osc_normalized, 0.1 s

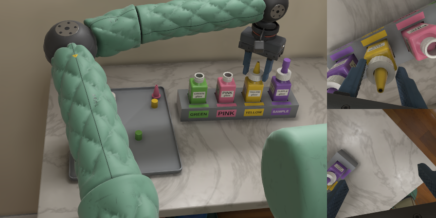R 760 -237 281, 0 0 -100, -34 -94 0, 110. L 768 28 131, 0 0 -100, 46 89 0, 48. Camera -261 214 829, 77 5 -64, 10 -99 4

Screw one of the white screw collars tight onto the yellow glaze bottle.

[0.000, 0.000, 0.000, 0.000, 0.000, 0.000, -1.00, 0.000, -0.001, 0.000, 0.002, -0.005, 0.084, 0.02]
